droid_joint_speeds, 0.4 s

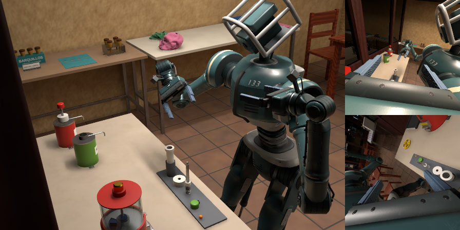R joints 24 46 3 136 -73 89 28, 316 -142 1129, 8 83 -55, 60 -48 -64, 110. L joints 31 39 42 137 -50 88 -3, 243 216 1301, 24 -97 -7, -97 -23 -8, 110. Torso joints 433. Base. Camera 935 1022 1751, -40 -80 -44, -88 47 -5

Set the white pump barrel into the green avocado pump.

[0.56, 0.00, -0.92, 0.05, -0.52, 0.19, 0.83, 0.00, -0.01, -0.01, 0.00, 0.00, 0.00, 0.00, 0.00, 0.00, 0.002, 0.000, 0.000, 0.000]
